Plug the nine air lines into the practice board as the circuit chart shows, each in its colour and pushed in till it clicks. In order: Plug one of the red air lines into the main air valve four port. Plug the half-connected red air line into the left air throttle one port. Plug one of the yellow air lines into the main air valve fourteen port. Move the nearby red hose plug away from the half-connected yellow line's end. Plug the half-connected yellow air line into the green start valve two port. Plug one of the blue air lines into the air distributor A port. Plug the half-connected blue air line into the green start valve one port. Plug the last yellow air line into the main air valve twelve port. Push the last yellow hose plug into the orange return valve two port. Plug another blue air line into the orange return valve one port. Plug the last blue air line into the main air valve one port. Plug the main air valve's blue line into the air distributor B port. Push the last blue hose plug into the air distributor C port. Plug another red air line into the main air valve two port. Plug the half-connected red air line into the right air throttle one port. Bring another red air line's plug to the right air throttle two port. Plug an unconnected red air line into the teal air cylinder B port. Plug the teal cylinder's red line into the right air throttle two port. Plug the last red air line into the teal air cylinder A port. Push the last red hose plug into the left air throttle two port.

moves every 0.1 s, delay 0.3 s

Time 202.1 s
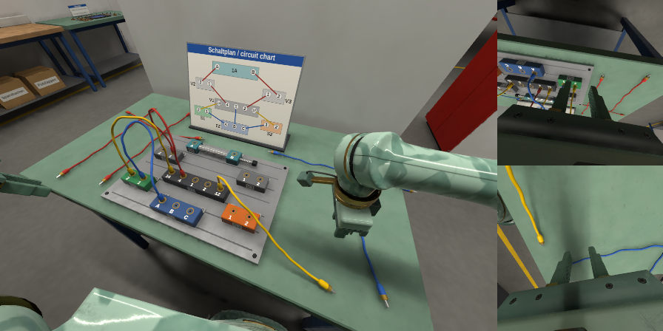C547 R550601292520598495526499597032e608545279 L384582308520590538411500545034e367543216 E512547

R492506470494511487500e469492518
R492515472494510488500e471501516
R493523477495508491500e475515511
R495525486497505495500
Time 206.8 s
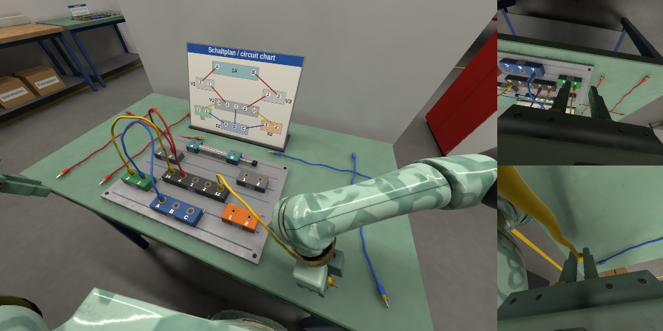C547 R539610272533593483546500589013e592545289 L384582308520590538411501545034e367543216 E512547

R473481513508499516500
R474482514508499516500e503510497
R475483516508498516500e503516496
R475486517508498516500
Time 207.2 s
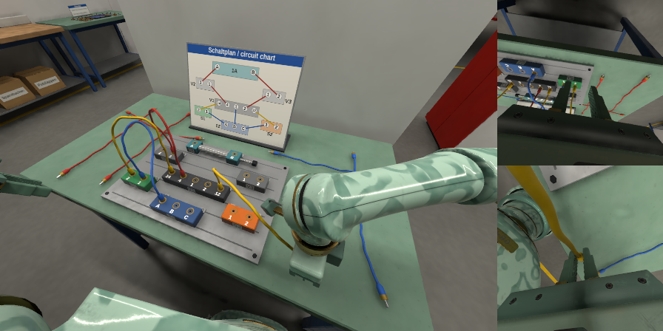C547 R527601277510599495544500590013e594545288 L384583308520590538411501545034e367543216 E512547

R475489520508498516500
R475491523508498517500
R476494526508497517500
R477498528507497517500
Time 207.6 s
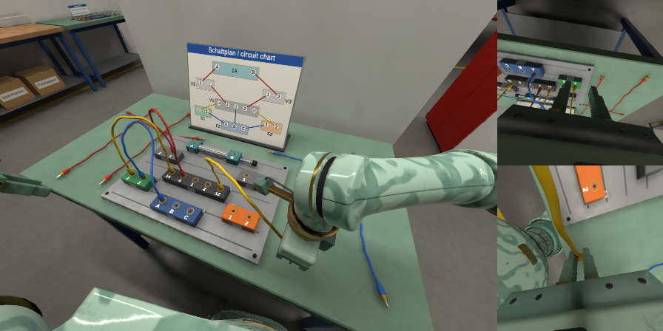C547 R516594285486599507542500591013e595552287 L384582308520590538411500545034e367543216 E512547

R478502529507497517500
R479506529508498516500e494546481
R482514527507498516500
R486521524506498514500
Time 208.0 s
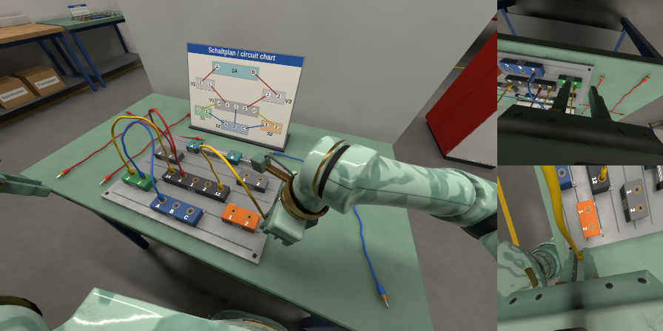C547 R505592297461591516539501592013e595568282 L384583308520590538411501545034e367543216 E512547

R493523515504499509500
R497521506502499504500
R499512501501500501500
R500504499
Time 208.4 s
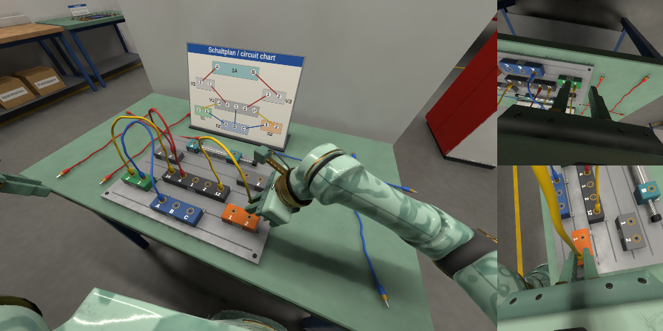C547 R498598308442579522536500593013e592585271 L384582308520590538411500545034e367543216 E512547

hold
hold
hold
R499501500
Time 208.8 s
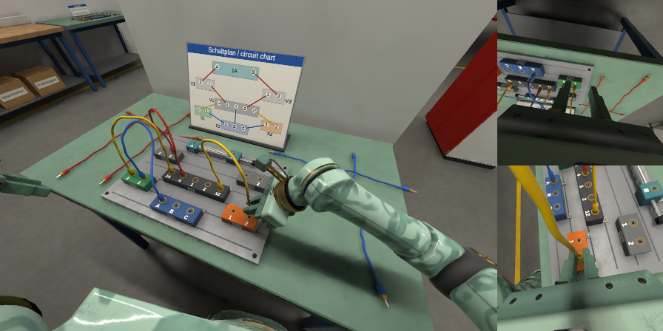C547 R498603309441577523536500593013e592587269 L384582308520590538411501545034e368543216 E512547

R499504500500500501500
R499505500499500501500
R499505500
R499504500
R500505499
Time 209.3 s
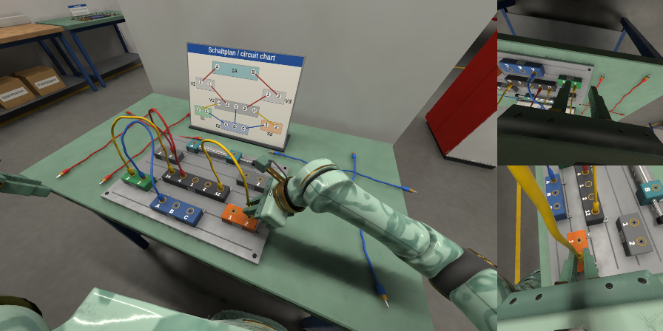C547 R498604309440577523536500593013e592588268 L384582308520590538411501545034e368543216 E512547

R500505499
R500505500
R500505500
R500505500
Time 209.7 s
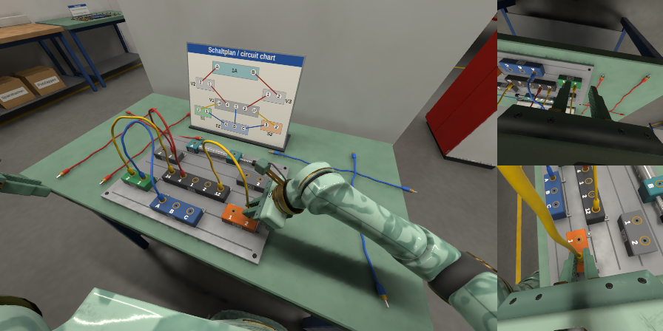C547 R498606309440577522536501593013e592590267 L384582308520590538411501545034e368543216 E512547

hold
hold
R500507500
R500510500
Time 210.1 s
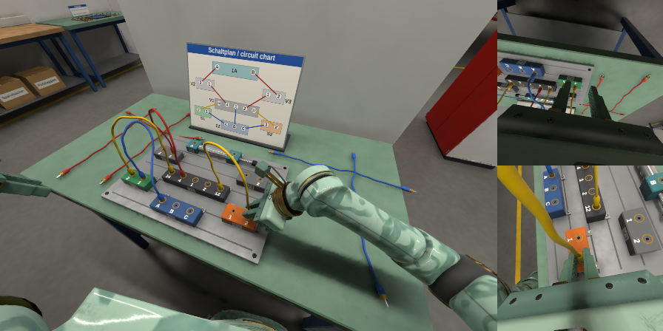C547 R498608309440577523536501593013e592590267 L384582308520590538411500545034e367543216 E512547

R500511501
R500513501
R500516501
R500517501
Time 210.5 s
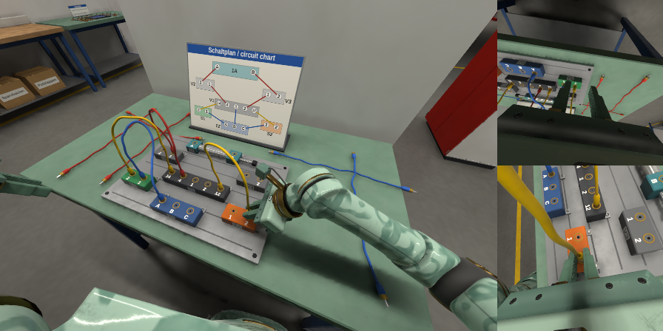C547 R498609309439576523536501593013e592591266 L384582308520590538411500545034e367543216 E512547

R499515501
hold
hold
R499510501
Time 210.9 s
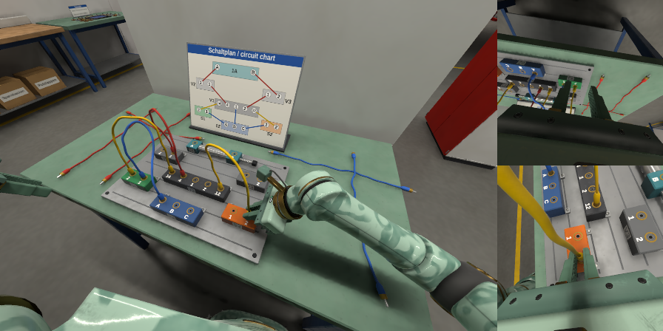C547 R498610309439575523536500593013e592592265 L384582308520590538411500545034e367543216 E512547

R500506501
R500502501
R500498501
hold
hold
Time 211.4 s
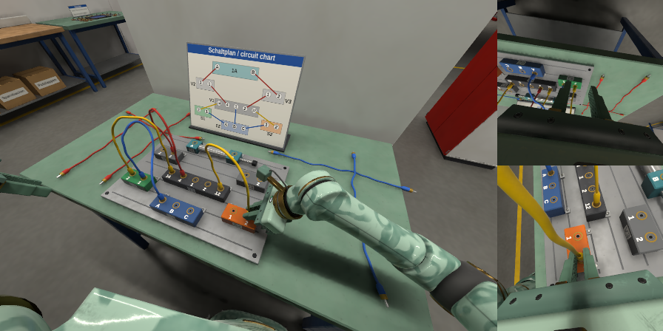C547 R498610309439576523536501593013e592591265 L384582308520590538411500545034e368543216 E512547

R500500500500500500500
hold
hold
hold
R500500500500500500514
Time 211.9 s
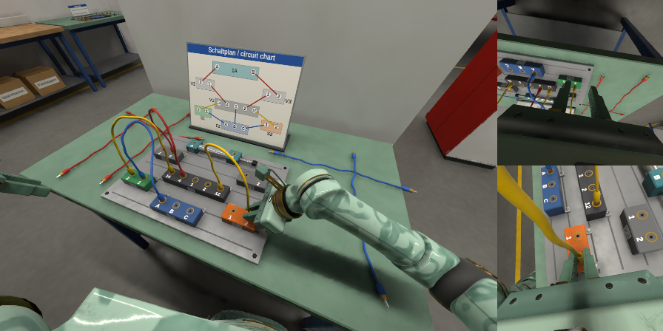C547 R498610309440577522536501593013e592591266 L384582308520590538411501545034e367543216 E512547

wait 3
R501499499
R507493497
R515485494500500500505
R519478495500498499500
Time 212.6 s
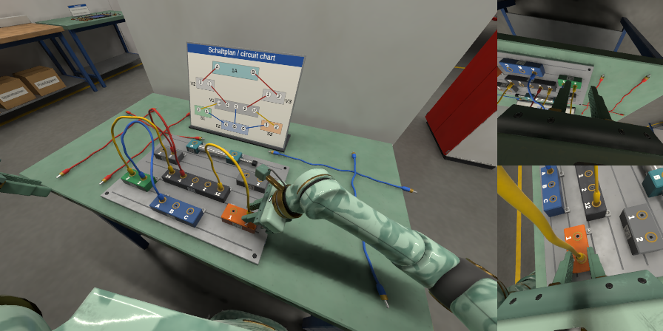C547 R498610309440577522536501593027e592591266 L384582308520590538411501545034e367543216 E512547

R519473500499496498500
R514469510498491495500
R507466520498486493500
R506468524498484492500
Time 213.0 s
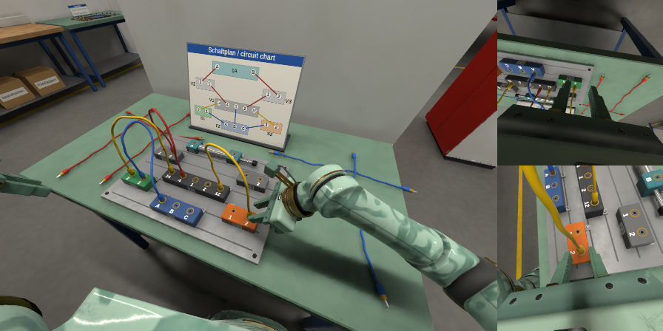C547 R504603307440577521534501594032e599584268 L384582308520590538411500545034e367543216 E512547

R509473524499484491500
R516480522499485490500e490469521
R522488520499486489500
R526496520500486489500
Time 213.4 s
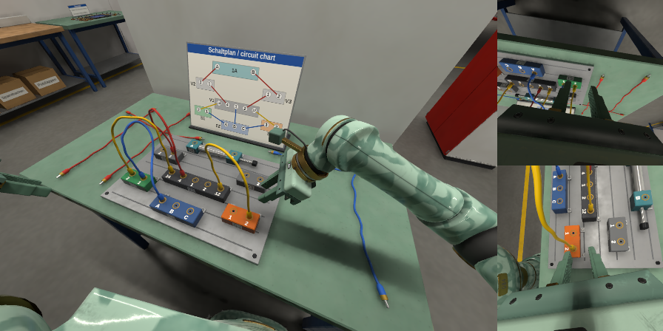C547 R508589316446584507514501599032e597567281 L384582308520590538411501545034e368543216 E512547

R530501519501486488500
R533505518502487487500
R535507518503488487500
R536508518503488487500
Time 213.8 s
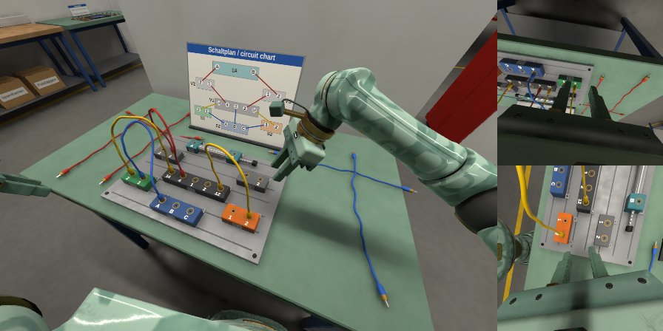C547 R518585325460592496491501600032e594557286 L384582308520590538411500545034e368543216 E512547

R537509518503488487500
R537510518504488487500
R537510519505488487500
R537509519506487488500e500506499
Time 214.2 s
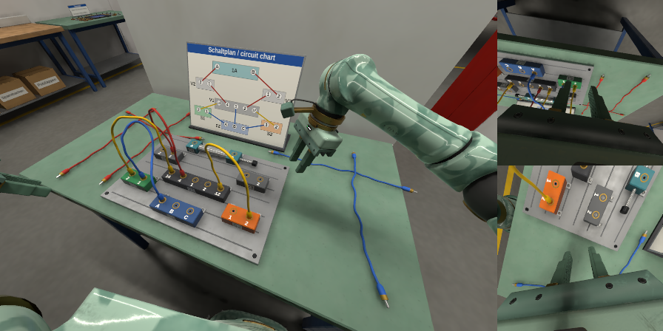C547 R534589333480598493472501596032e594552287 L384582308520590538411500545034e367543216 E512547

R536509519507487488500
R536509520507488488500
R537509520508488488500
R536509520508488489500
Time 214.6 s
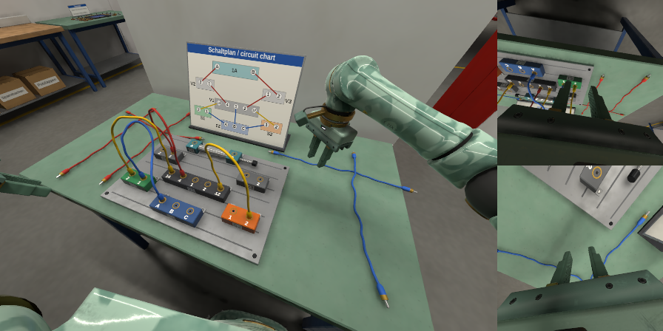C547 R550593342499600499453500588032e595554287 L384582308520590538411501545034e368543216 E512547

R535509520509488489500
R534508521510487489500
R533507521510487490500
R532507520510488491500
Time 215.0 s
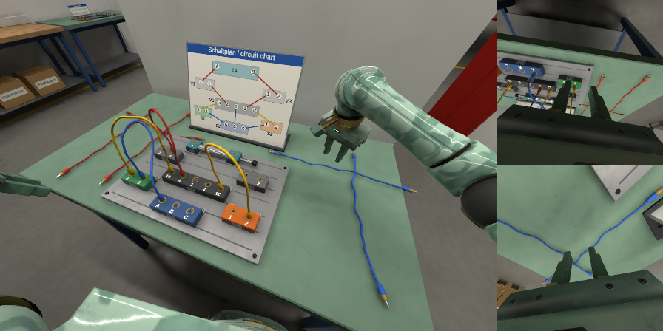C547 R566597351515598511437501578032e596559284 L384582308520590538411501545034e367543216 E512547

R531507520511488491500
R528506520512487492500
R527505519513487492500
R525505519513488493500
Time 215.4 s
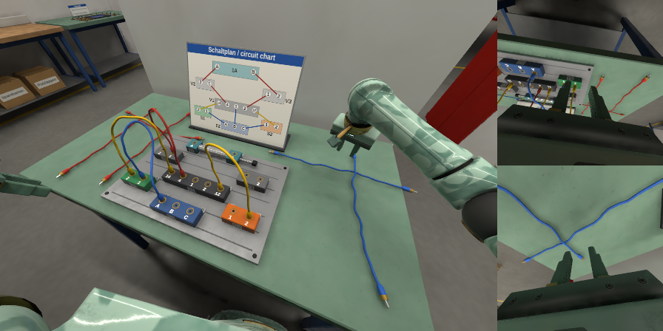C547 R581601360525593528423501564032e600564280 L384582308520590538411501545034e368543216 E512547

R523504519513488494500
R521504518513487494500
R520505518514487494500
R519512517514488495500
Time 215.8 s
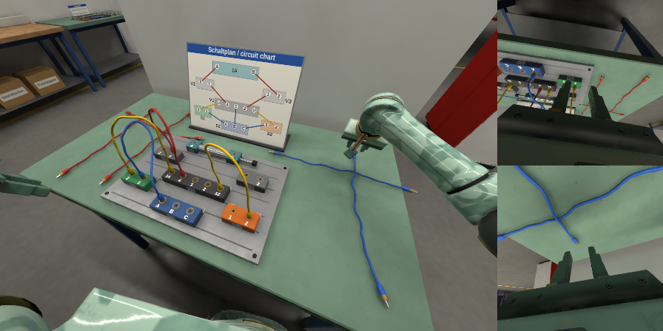C547 R593604369527583549413500549032e606566275 L384582308520590538411501545034e367543216 E512547

R517521515512489497500
R511525510508493498500
R504523505505497499500
R499516501
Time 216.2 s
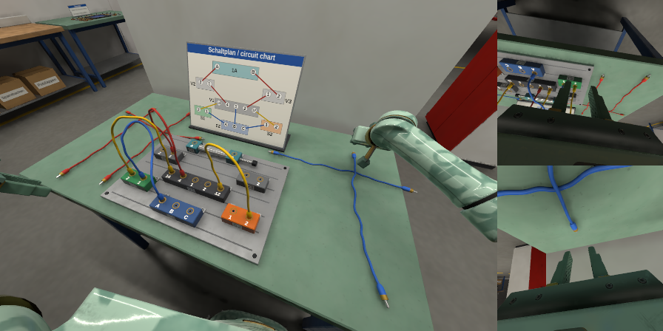C547 R602608376523570568405500532032e610569269 L384582308520590538411501545034e367543216 E512547

hold
hold
hold
hold
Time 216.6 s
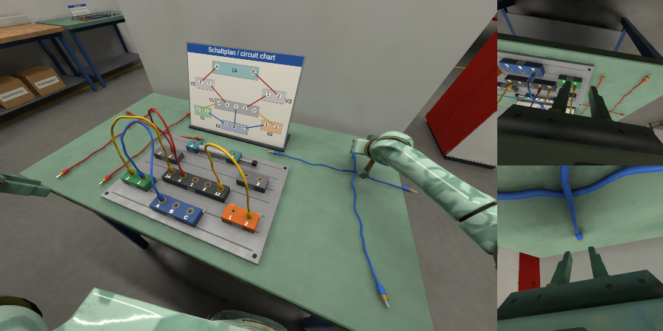C547 R604617378521566572404500527032e609572268 L384582308520590538411501545034e367543216 E512547

R500501500
R499503500
R498505500
R499505500501501500500
R499504500
